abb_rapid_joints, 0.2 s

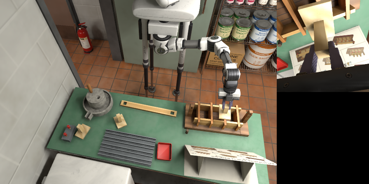R joints -93 101 76 84 -95 -86 8, 670 452 237, 32 12 -94, 0 99 13, 23. Torso joints 667. Base. Camera 1382 144 1321, -55 -17 -82, -22 97 -6
MoveAbsJ [-92.5,101.5,76.0,83.6,-95.1,-85.7,8.1], vmax, fine, tool0;
g_MoveTo 23.4;
Set_torso [666.9];
Set_base [0.0,0.0,0.0];

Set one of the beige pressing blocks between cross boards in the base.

MoveAbsJ [-93.8,100.8,77.0,79.2,-93.6,-85.2,12.5], vmax, fine, tool0;
g_MoveTo 0.1;
